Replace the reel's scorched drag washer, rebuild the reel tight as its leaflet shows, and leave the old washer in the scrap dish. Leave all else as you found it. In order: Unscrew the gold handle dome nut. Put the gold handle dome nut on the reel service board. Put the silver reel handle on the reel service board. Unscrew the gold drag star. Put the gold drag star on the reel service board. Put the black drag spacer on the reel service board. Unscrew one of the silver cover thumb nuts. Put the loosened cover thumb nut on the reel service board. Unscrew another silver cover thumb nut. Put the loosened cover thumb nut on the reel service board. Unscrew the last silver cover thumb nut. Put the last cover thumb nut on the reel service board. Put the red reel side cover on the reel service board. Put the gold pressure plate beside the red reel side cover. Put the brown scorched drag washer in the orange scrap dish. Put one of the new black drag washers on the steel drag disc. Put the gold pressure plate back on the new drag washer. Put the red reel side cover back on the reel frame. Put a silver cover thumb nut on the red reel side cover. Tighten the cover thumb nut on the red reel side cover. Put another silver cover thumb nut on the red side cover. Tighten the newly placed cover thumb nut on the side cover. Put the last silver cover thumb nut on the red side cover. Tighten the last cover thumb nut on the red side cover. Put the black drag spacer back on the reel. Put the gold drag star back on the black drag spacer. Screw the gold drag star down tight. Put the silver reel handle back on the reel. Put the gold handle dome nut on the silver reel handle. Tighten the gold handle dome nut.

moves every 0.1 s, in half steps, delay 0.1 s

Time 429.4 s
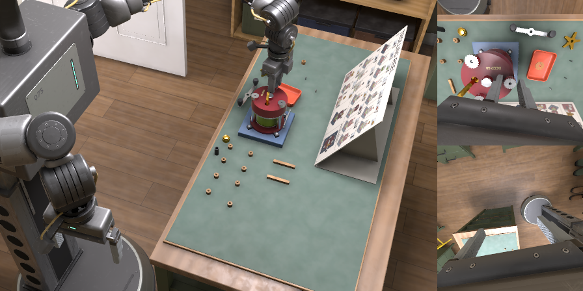C549 R442745389500600500404500526110e379674386 L547820583500600500545500589032e497733612

L498500499500374500500
L500500500500374500500e502496496
L499500502500374500500
L500498500500374500500e502498496
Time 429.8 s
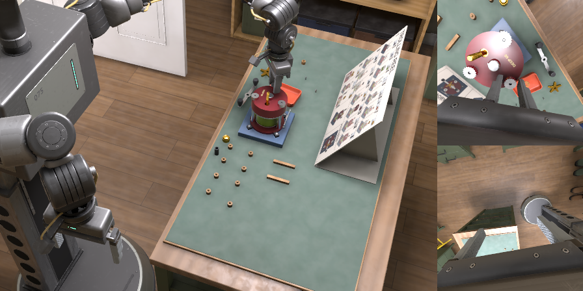C549 R442746389500600500403500526110e379674386 L547820583500600500461500592032e497733613

L498500499500374500500e501500498
L500500500500374500500e501500498
L500500500500372500500e502498496
L500500500500374500500
